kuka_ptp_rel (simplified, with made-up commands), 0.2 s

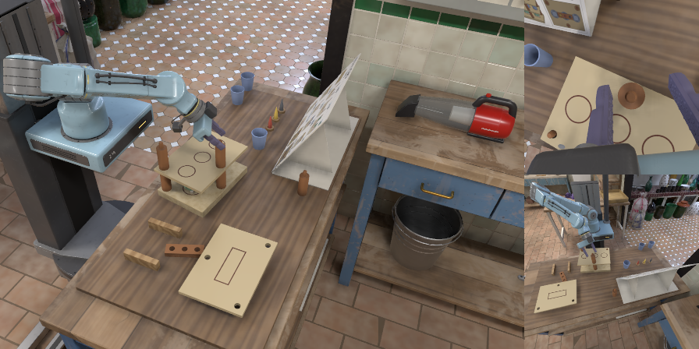R joints 67 56 87 122 -100 40 33, 572 -29 233, 60 29 -75, 41 -91 -2, 50. Torso joints 513. Base. Camera 1038 -972 1049, -25 69 -68, 93 37 4

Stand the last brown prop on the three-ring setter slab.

PTP_REL {A1 -3.63, A2 3.70, A3 -0.20, A4 -9.21, A5 10.02, A6 4.70, A7 -19.76}
SET_torso({t1 -0.8})
